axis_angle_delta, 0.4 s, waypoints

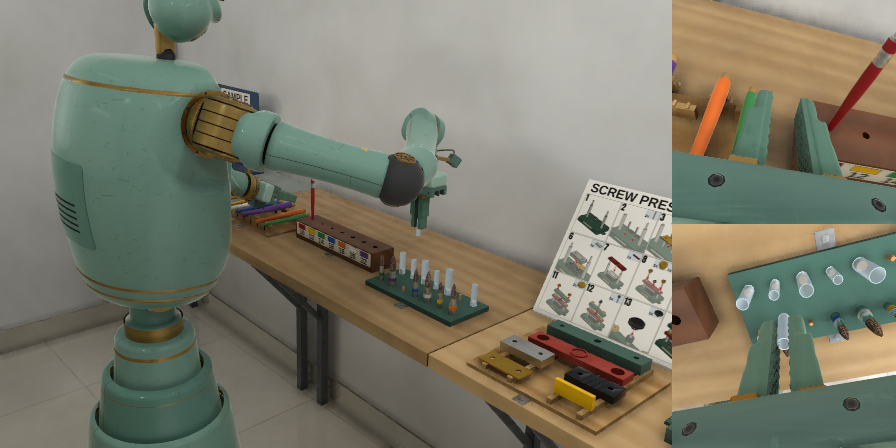R 514 -285 150, 0 -1 -100, 1 -100 1, 9. L 471 164 106, 93 1 -37, 1 -100 0, 20. Base. Camera -523 -1304 647, 58 74 -33, 79 -62 1

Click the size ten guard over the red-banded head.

right position: -0.3 14.5 3.6; rotation: 0.87 0.36 0.32 0.2; gripper: 0.1
left position: 0.0 0.0 0.0; gripper: 2.0
base: 0.0 0.0 0.0
